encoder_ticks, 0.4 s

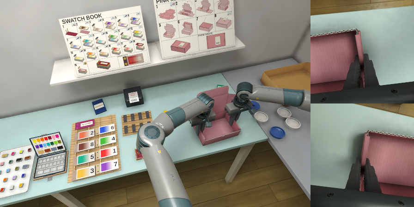R joints 89 39 -92 93 -92 87 -126, 651 -233 818, 1 0 -100, 0 100 0, 8. L joints 95 9 -102 80 -83 79 -111, 648 -23 818, 0 0 -100, 0 100 0, 8. Torso joints 592. Base. Camera 118 321 1763, 65 -14 -75, -28 -96 -7
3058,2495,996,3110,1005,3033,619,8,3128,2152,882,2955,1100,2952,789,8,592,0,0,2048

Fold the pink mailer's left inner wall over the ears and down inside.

3041,2496,992,3101,999,3018,609,7,3115,2144,871,2941,1095,2938,784,5,591,0,0,2048
